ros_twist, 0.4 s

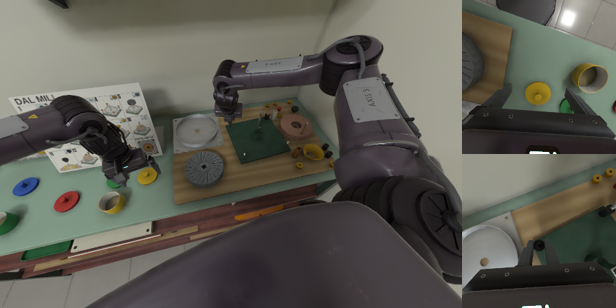R 629 -266 948, 43 -25 -87, -50 -86 0, 22. L 489 153 939, 0 0 -100, 0 100 0, 110. Base. Head -25 54. Camera 123 -31 1441, 52 -25 -82, -43 -90 0

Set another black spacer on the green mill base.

right_twist: {linear: {x: -0.001, y: -0.001, z: -0.007}, angular: {x: 0.00, y: 0.00, z: 0.00}}
right_gripper: {position: 0.000}
left_twist: {linear: {x: 0.000, y: 0.000, z: 0.000}, angular: {x: 0.00, y: 0.00, z: 0.00}}
left_gripper: {position: 0.110}
cmd_vel: {linear: {x: 0.000, y: 0.000}, angular: {z: 0.000}}
head: {pan: 0.00, tilt: 0.00}
